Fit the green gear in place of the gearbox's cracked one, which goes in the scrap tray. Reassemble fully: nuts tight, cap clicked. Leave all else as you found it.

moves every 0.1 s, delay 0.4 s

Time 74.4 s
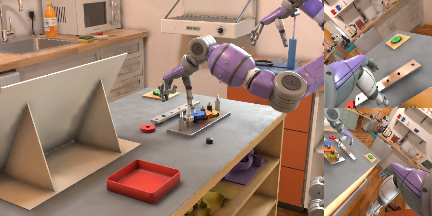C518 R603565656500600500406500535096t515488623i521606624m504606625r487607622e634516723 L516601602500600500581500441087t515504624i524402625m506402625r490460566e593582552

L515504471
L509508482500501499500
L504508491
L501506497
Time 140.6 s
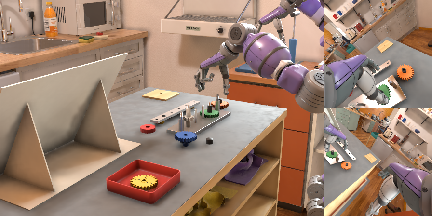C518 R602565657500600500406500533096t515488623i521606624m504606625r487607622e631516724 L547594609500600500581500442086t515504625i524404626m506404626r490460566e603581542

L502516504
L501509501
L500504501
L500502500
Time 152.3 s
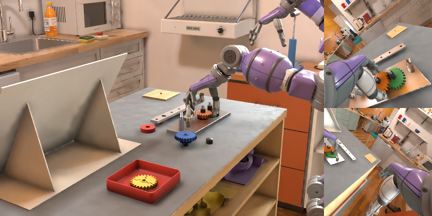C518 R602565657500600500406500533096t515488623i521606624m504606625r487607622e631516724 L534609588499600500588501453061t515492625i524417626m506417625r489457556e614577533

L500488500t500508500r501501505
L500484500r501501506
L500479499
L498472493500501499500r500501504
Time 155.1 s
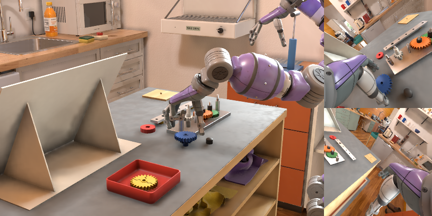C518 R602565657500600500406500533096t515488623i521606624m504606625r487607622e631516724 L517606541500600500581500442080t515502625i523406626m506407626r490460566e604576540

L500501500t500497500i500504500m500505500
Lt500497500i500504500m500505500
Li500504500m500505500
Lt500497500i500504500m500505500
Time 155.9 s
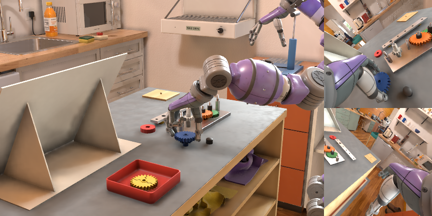C518 R602565657500600500406500533096t515488623i521606624m504606625r487607622e631516724 L517610541500600500581500441063t515495625i523415626m506418626r490460566e604577540

Li500505500
Lt500497500i500500499m500503499
Lt500490500i500502500m500506499r500500498
Lt501484499i500504499m500508498r500500497
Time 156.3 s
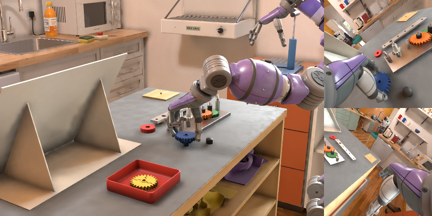C518 R602565657500600500406500533096t515488623i521606624m504606625r487607622e631516724 L517610541500600500581500441061t515496625i523420626m506421626r490460566e604577540

Lt501485500i499506500
Lt501485499i499508499m500509498r500500497
Lm500510498r500500497
Lt500485499
Lm500509498r500500497
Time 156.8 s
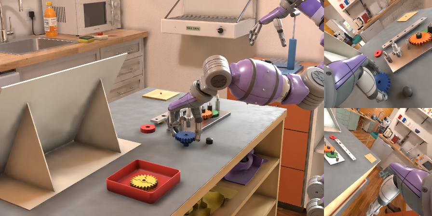C518 R602565657500600500406500533096t515488623i521606624m504606625r487607622e631516724 L517610541500600500581500441057t516494625i524421625m506422625r490460563e604577540

hold
L500498500r500499497
L500495500
L500488500500501500500
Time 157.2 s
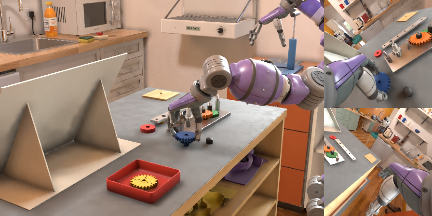C518 R602565657500600500406500533096t515488623i521606624m504606625r487607622e631516724 L517610541500600500581500441057t516494624i524422625m506423625r490460560e604577540

L501480501r500499499
L501468504500502500500
L502459507500503500500
L504458515500504500500r500499499
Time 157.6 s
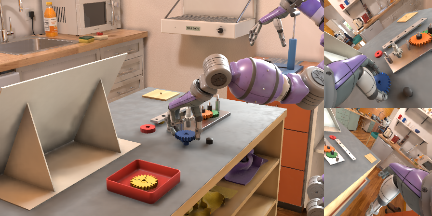C518 R602565657500600500406500533096t515488623i521606624m504606625r487607622e631516724 L517607541500600500581500441057t516494624i524422625m506423625r490459557e604576540

L506461524500504500500
L509476535500504500500
L511489544500503500500e507506495
L512498547500503499500e508507495
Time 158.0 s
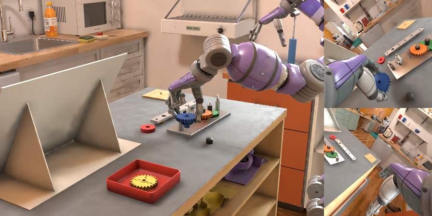C518 R602565657500600500406500533096t515488623i521606624m504606625r487607622e631516724 L518591544500600500578500438057t516494624i524422625m506423625r490458556e601571542

L513501549501504499500
L512507546501504500500
L510513540501503500500
L507517526501503499500
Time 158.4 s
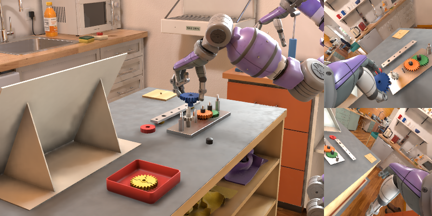C518 R602565657500600500406500533096t515488623i521606624m504606625r487607622e631516724 L522584561500600499575500434057t516494624i524422625m506423625r490457556e602572540

L503518512
L501514504501501500500
L500508501
hold
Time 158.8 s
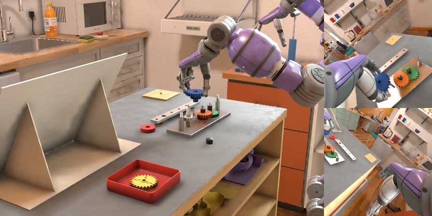C518 R602565657500600500406500533096t515488623i521606624m504606625r487607622e631516724 L527589578500600500572500430057t516494624i524422625m506423625r490457556e604576540

hold
hold
L500500500
L500501501
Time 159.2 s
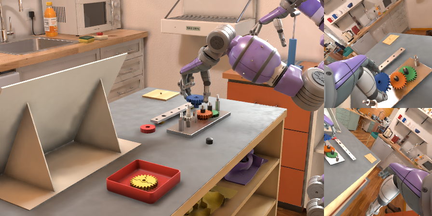C518 R602565657500600500406500533096t515488623i521606624m504606625r487607622e631516724 L527593579500600500571500430057t516494624i524422625m506423625r490457556e605578540

L500502501
L500503501
L500504500
L500505500
L500505500
L500505500
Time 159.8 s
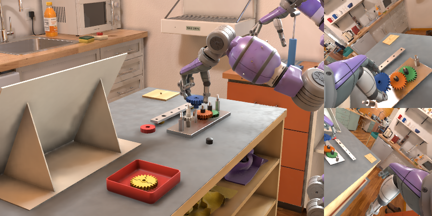C518 R602565657500600500406500533096t515488623i521606624m504606625r487607622e631516724 L527594579500600500571500430057t516494624i524422625m506423625r490457556e605578540

L500505500
L500506500
L500506500
L500505500
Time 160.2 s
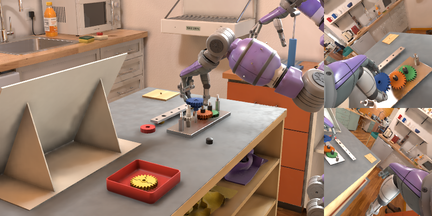C518 R602565657500600500406500533096t515488623i521606624m504606625r487607622e631516724 L527596579500600500571500430057t516494624i524422625m506423625r490457556e606579539

L500505500
L500506500
L500506500
L500505500
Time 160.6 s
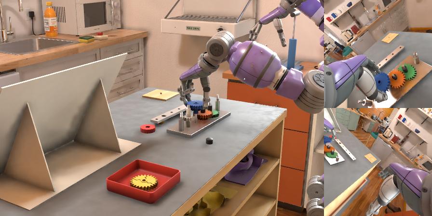C518 R602565657500600500406500533096t515488623i521606624m504606625r487607622e631516724 L527599579500600500571500430057t516494624i524422625m506423625r490457556e606579539

L500505500
L500505500
L500504500
L500503500
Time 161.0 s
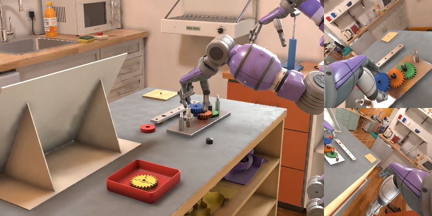C518 R602565657500600500406500533096t515488623i521606624m504606625r487607622e631516724 L527601579500600500571500430057t516494624i524422625m506423625r490457556e607580539

L500503500t499485499
L500505500
L500506500
L500505500
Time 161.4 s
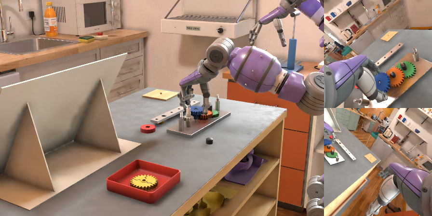C518 R602565657500600500406500533096t515488623i521606624m504606625r487607622e631516724 L527603579500600500571500430057t516494624i524422625m506423625r490457556e608581538

L500503500
hold
hold
hold
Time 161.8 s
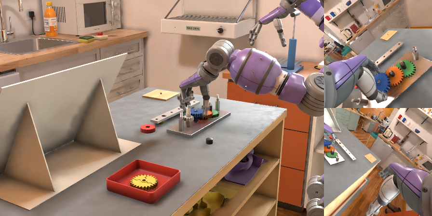C518 R602565657500600500406500533096t515488623i521606624m504606625r487607622e631516724 L527605579500600500571500430057t515494624i524422625m506423625r490457556e608581538

L500501500t500492500i500503500m500504499
Lt501500500i500501500m500501500
L500501500t500501500i500499500m500499500
Lt500501500i500498500m500498500
Lt500501500i500497500m500498500
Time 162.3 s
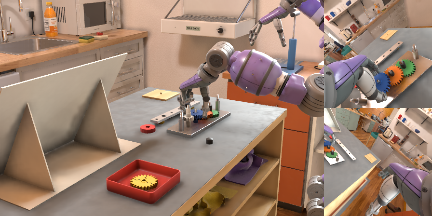C518 R602565657500600500406500533096t515488623i521606624m504606625r487607622e631516724 L527606579500600500571500430057t515494624i524422625m506423625r490457556e608581538

Lt500502500i500497500m500497500
L500497500t500505500i500491500m500490500r500501504
L500494500t500503500r500502506
L500488500t500501500r500503507
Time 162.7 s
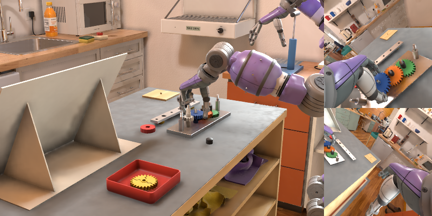C518 R602565657500600500406500533096t515488623i521606624m504606625r487607622e631516724 L527606579500600500571500430062t515497624i524420625m506421625r490457556e608581538

L499483502t500497500r500501505
L495481511500498500500t500496500r500500504
L488483523500496500500
L481488536500495500500r500500502
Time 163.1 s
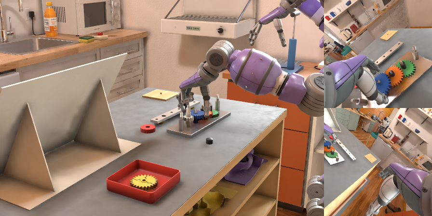C518 R602565657500600500406500533096t515488623i521606624m504606625r487607622e631516724 L527603579500600500571500430074t515500624i524411625m506411625r490460561e608581538

L477496544500495500500
L477506546500495500500
L479515541500495501500
L487521527500495501500
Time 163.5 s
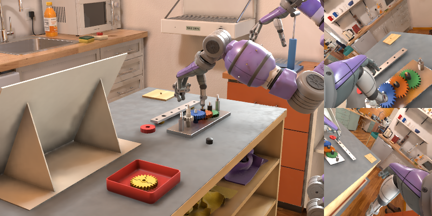C518 R602565657500600500406500533096t515488623i521606624m504606625r487607622e631516724 L523596588500600501574500433071t515497624i524411625m506411625r490460565e600581546

L494521512
L498516504
L499509500500499501500
L500504500
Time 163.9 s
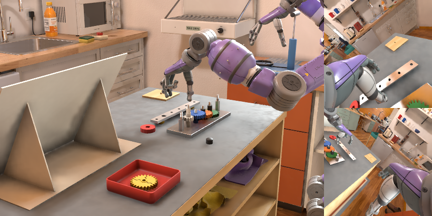C518 R602565657500600500406500533096t515488623i521606624m504606625r487607622e631516724 L514601605500600500579500439071t515496624i524411625m506411625r490460566e591584558

L501502500500500500500
hold
hold
hold
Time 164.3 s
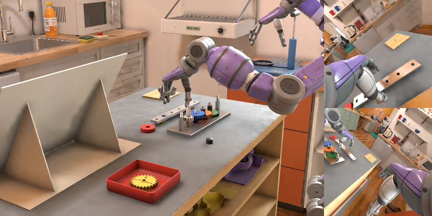C518 R602565657500600500406500533096t515488623i521606624m504606625r487607622e631516724 L514606606500600500580500440071t515496624i524411625m506411625r490460566e592587558

L499507500t500494500i500505500m500505500
L498513499
L499513500t500494500i500505500m500505500
L500509500t500495500i500505500m500505500
L500506500t500495500i500505500m500505500
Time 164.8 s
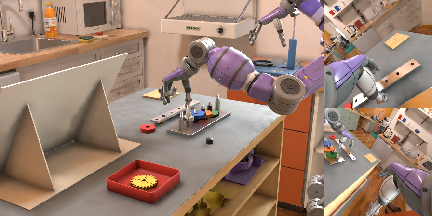C518 R602565657500600500406500533096t515488623i521606624m504606625r487607622e631516724 L514607606500600500580500440070t515496624i524411625m506411625r490460566e592587558

L500504500t500496500i500505500m500505500
L500502500t500496500i500505500m500505500
Lt500496500i500505500m500505500
Lt500496500i500505500m500505500
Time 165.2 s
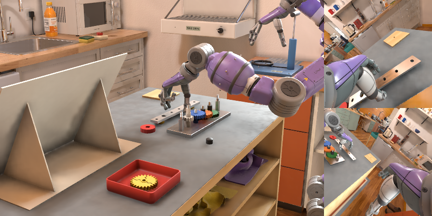C518 R602565657500600500406500533096t515488623i521606624m504606625r487607622e631516724 L514612606500600500580500440056t515489624i524418625m506418625r490460566e593589558

Lt500496500i500505500m500505500
Lt500496500i500505500m500505500
Lt500496500i500505500m500505500
Lt500496500i500505500m500505500
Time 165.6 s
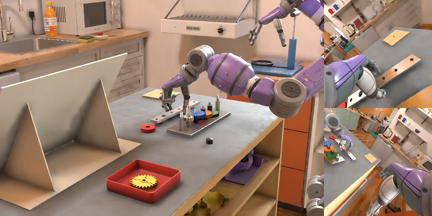C518 R602565657500600500406500533096t515488623i521606624m504606625r487607622e631516724 L514612606500600500580500440045t515484624i524424625m506424625r490460566e593589558

Lt500496500i500505500m500505500
Lt500496500i500505500m500505500
Lt500496500i500506500m500506500
Lt500499500i499501500m500501500
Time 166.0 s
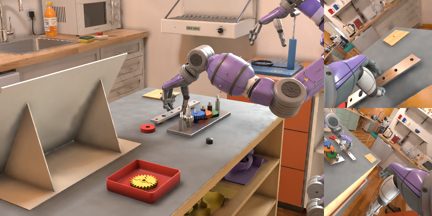C518 R602565657500600500406500533096t515488623i521606624m504606625r487607622e631516724 L514612606500600500580500440034t515479624i524430625m506430625r490460566e593589558

Lt500490498i499505499m500504498r500500499
Lt501480495i498509497m500508496r500500497
Lt502474492i498512496m500512495
Lr500500497
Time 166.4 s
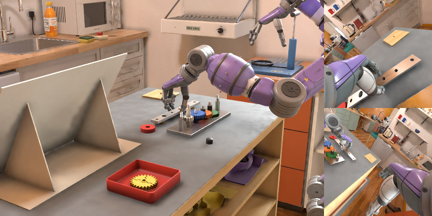C518 R602565657500600500406500533096t515488623i521606624m504606625r487607622e631516724 L514612606500600500580500440027t515477625i524435626m506435626r490460566e593589558

L500498500t502474492i498514496m499513495r500500497
L500495500
L500487500r500500497
L501479498
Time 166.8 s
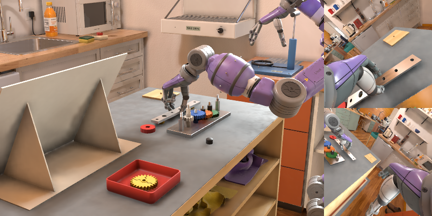C518 R602565657500600500406500533096t515488623i521606624m504606625r487607622e631516724 L514612606500600500580500440025t515475624i523435625m507435625r490460563e593589558

L506469493r500499497
L513463486
L521468477
L527476470r500499498e520486469
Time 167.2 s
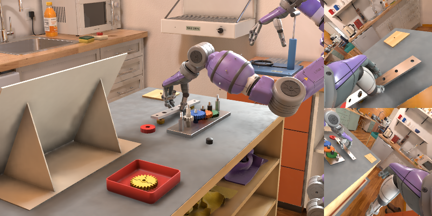C518 R602565657500600500406500533096t515488623i521606624m504606625r487607622e631516724 L514608606500600500580500440025t515475624i523436626m506436625r490460559e592587558

L529483467
L528488467
L522496474
L515502482
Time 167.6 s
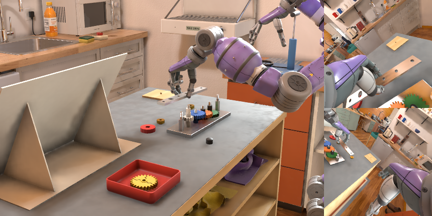C518 R602565657500600500406500533096t515488623i521606624m504606625r487607622e631516724 L522594596499600500580501440024t515475624i523436626m506436625r490458557e597581549

L508505492
L503505497
L500503500
hold
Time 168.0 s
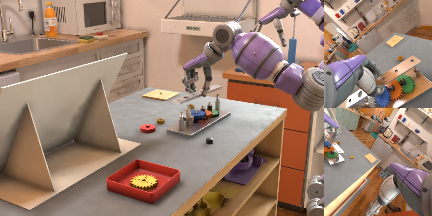C518 R602565657500600500406500533096t515488623i521606624m504606625r487607622e631516724 L531592585499600500580501440024t515475624i523436626m506436625r490458556e607577537

L500500500
L500500500500499500500
hold
hold
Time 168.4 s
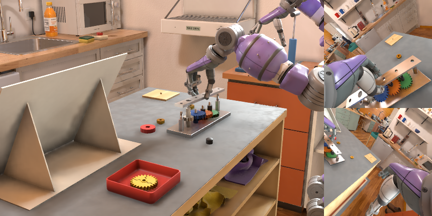C518 R602565657500600500406500533096t515488623i521606624m504606625r487607622e631516724 L532593585500600500580500440024t515475624i523436626m506436625r490458556e608577537

hold
L500500500501500498500
L500501501502500497500
L499503501
L500505500
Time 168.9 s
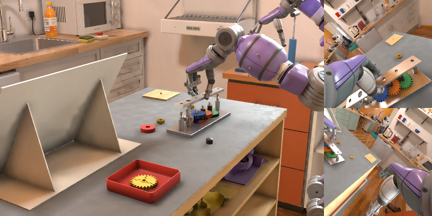C518 R602565657500600500406500533096t515488623i521606624m504606625r487607622e631516724 L532593585500600500580500440024t515475624i523436626m506436625r490458556e609577536

L500506500
L500505500
L500504500
L500503500
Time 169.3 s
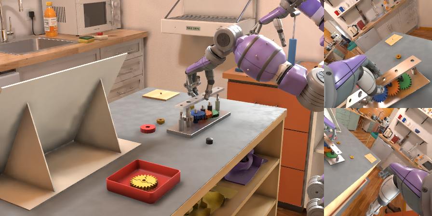C518 R602565657500600500406500533096t515488623i521606624m504606625r487607622e631516724 L532594585503600502580499440024t515475624i523436626m506436625r490458556e608577537

L500504500
L500505500
L500505500
L500505500
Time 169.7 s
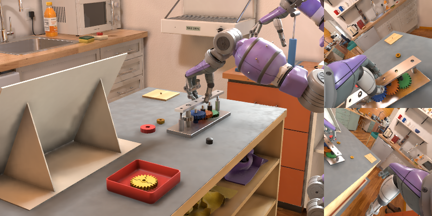C518 R602565657500600500406500533096t515488623i521606624m504606625r487607622e631516724 L532597585502600502580499440024t515475624i523436626m506436625r490458556e609578537

L500504500
L501503500
L501503500
L500503500
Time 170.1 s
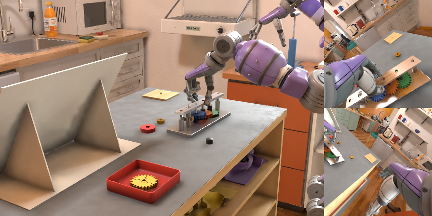C518 R602565657500600500406500533096t515488623i521606624m504606625r487607622e631516724 L532599585502600502580499440024t515475624i523436626m506436625r490458556e609578536

L500504500
L500505500
L500504500
L500499500
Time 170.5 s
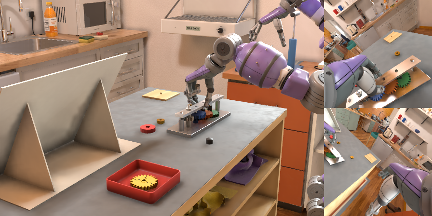C518 R602565657500600500406500533096t515488623i521606624m504606625r487607622e631516724 L532601585502600502580499440024t515475624i523436626m506436625r490458556e610579536

Lt503473491i499513495m499511496r500499500
L500500500
hold
hold
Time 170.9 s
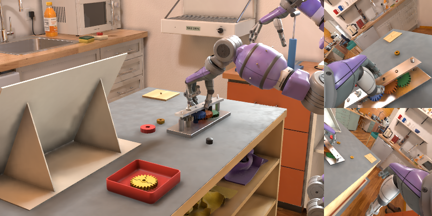C518 R602565657500600500406500533096t515488623i521606624m504606625r487607622e631516724 L532602585502600502580500440024t515475624i523436626m506436625r490458556e610579536

hold
hold
L500500500
L500502500
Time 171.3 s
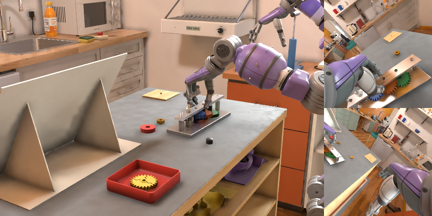C518 R602565657500600500406500533096t515488623i521606624m504606625r487607622e631516724 L532602585502600502580499440024t515475624i524436625m506436626r490457556e610579536

L500503500
L500503500
hold
L500499500
